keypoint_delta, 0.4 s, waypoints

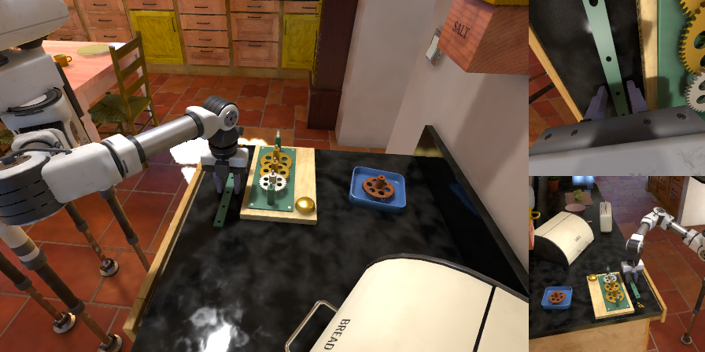R -97 529 567, 0 100 0, 99 0 -11, 36. Base. Camera 546, 0 65 76, 100 0 0

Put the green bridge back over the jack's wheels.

R500502500536500497465500505 B500500500
